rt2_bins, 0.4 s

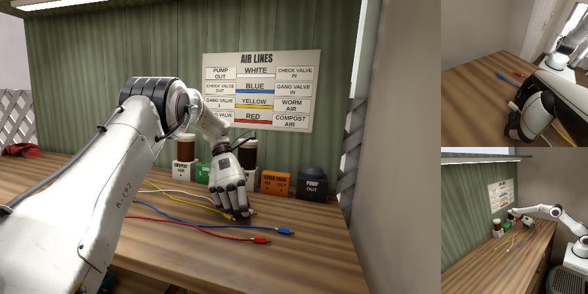R 650 -78 1, 10 -35 -93, -96 -26 0, 18, tips 24 38 155, 24 95 156, 9 62 105, -14 57 94, -30 55 85. Base. Camera 1 -210 329, 93 32 -19, 34 -94 4

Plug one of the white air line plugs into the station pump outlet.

0 128 128 126 128 128 128 220 128 128 128 128 128 128 128 128 128 128 128 128 128 128 128 128 128 128
